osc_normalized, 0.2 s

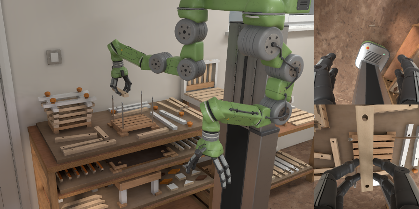R 231 -626 251, -11 0 -99, -99 0 11, 23, tips 18 -20 146, 18 19 146, -18 19 146, -18 -20 146. L 263 192 152, 0 0 -100, 34 -94 0, 126, tips 18 74 147, 18 -74 147, -18 -74 147, -18 74 147. Base. Camera 931 961 770, -48 -81 -33, -86 50 1

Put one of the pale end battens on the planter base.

[0.020, 0.004, -0.009, 0.000, 0.000, 0.000, 0.86, 0.000, 0.000, 0.000, 0.000, 0.000, 0.000, 0.000, 0.000, 0.000, 0.000, 0.000, 0.000, 0.005, -0.009, 0.001, 0.000, 0.000, 0.000, -1.00, 0.000, 0.000, 0.000, 0.000, 0.000, 0.000, 0.000, 0.000, 0.000, 0.000, 0.000, 0.000, 0.000, 0.000, 0.000]
